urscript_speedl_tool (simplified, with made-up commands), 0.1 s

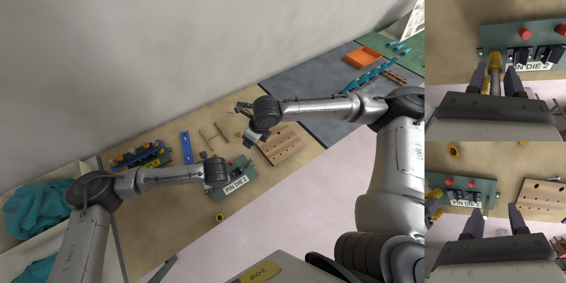R 158 504 270, 0 100 0, 66 0 75, 48. L 10 600 117, 0 100 0, 96 0 27, 38. Base. Head -24 62. Camera 699, 0 89 46, 100 0 0

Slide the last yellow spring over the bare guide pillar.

right: speedl(in_tool([0.050, -0.040, -0.014, -0.03, 0.03, -0.35]), a=5)
right: rq_move(124)
left: speedl(in_tool([0.002, 0.003, -0.182, 0.00, 0.00, 0.00]), a=5)
left: rq_move(151)
set_base([0.000, 0.000, 0.00])
set_head([0.00, 0.00])
